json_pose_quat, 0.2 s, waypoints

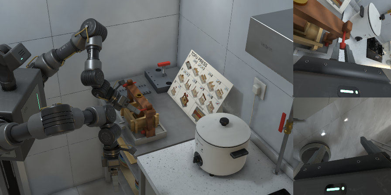R 548 -266 137, 11 -31 -94, 23 -92 33, 110. L 588 141 196, 79 5 -61, 43 -75 50, 16. Base. Camera 777 -1365 1316, -8 82 -56, 100 9 0
{"right": {"position": [0.548, -0.266, 0.137], "rotation": [0.163, 0.978, 0.125, 0.033], "gripper": 0.110}, "left": {"position": [0.588, 0.141, 0.196], "rotation": [0.136, 0.837, 0.326, 0.419], "gripper": 0.016}, "base": [0.000, 0.000, 0.000]}

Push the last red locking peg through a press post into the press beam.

{"right": {"position": [0.547, -0.267, 0.137]}, "left": {"position": [0.597, 0.147, 0.196], "rotation": [0.135, 0.834, 0.331, 0.420], "gripper": 0.008}, "base": [0.000, 0.000, -0.001]}
